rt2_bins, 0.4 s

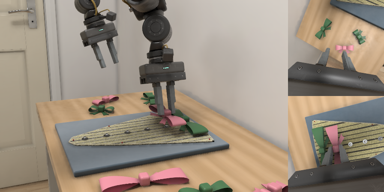R 578 -42 825, 6 -31 -95, -98 -22 1, 21. L 457 268 893, 31 -19 -93, -87 -45 -20, 40. Camera 369 -842 1114, 18 94 -29, 98 -18 1

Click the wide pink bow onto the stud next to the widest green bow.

0 129 128 127 128 128 125 226 128 128 128 128 128 128 163
